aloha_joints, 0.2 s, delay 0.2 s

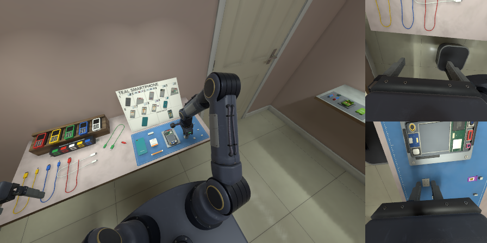R joints -1 44 -11 102 -22 34 -78, 469 -242 22, 0 0 -100, 100 -1 0, 26. L joints 31 4 -5 101 -17 63 -30, 324 470 225, 0 0 -100, 0 -100 0, 110. Torso joints 528. Base. Head -24 50. Camera 43 -30 736, 59 -26 -76, -40 -92 0
[0.547, 0.074, -0.092, 1.768, -0.305, 1.106, -0.527, 1.00, -0.022, 0.776, -0.195, 1.778, -0.382, 0.585, -1.357, 0.24, 0.528, 0.000, 0.000, 0.000, -0.415, 0.870]

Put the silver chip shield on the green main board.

[0.547, 0.074, -0.092, 1.768, -0.305, 1.106, -0.527, 1.00, -0.017, 0.798, -0.198, 1.778, -0.386, 0.562, -1.352, 0.24, 0.528, 0.000, 0.000, 0.000, -0.414, 0.870]
